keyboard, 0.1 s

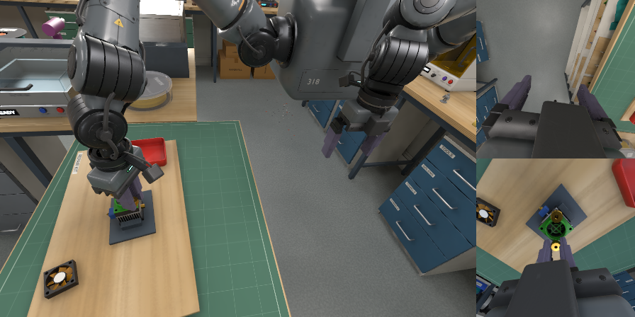R -201 423 286, 0 100 0, 24 0 97, 19. L 286 339 396, 0 100 0, -99 0 -15, 94. Base. Camera 520, 5 70 71, 100 -7 0

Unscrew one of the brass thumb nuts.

R> q6 x19
